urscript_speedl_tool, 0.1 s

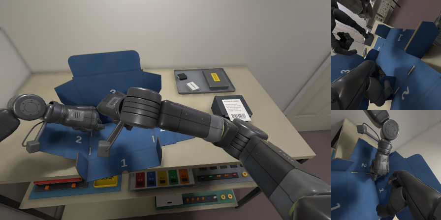R -142 397 327, -2 94 34, -84 -20 50, 42, tips 15 5 123, 16 80 114, 6 44 75, -10 40 66, -22 39 59. L -252 493 366, -1 92 39, -100 1 -5, 0, tips 23 -38 103, 19 -52 109, 7 -45 62, -10 -43 55, -22 -42 51. Base. Head -13 42. Camera 527, 1 73 69, 100 -2 0

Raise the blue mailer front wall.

speedl(in_tool([0.173, -0.100, 0.066, 0.17, 0.41, 0.69]), a=5) # right
rq_move(173) # right
set_thumb([0.006, 0.042, -0.019]) # right
set_index([0.001, -0.010, 0.003]) # right
set_middle([0.000, 0.000, 0.000]) # right
set_ring([0.000, 0.000, 0.000]) # right
set_little([0.000, 0.000, 0.000]) # right
speedl(in_tool([0.000, 0.000, 0.000, 0.00, 0.00, 0.00]), a=5) # left
rq_move(253) # left
set_thumb([0.000, 0.000, 0.000]) # left
set_index([0.000, 0.000, 0.000]) # left
set_middle([0.000, 0.000, 0.000]) # left
set_ring([0.000, 0.000, 0.000]) # left
set_little([0.000, 0.000, 0.000]) # left
set_base([0.000, 0.000, 0.00])
set_head([0.00, 0.00])
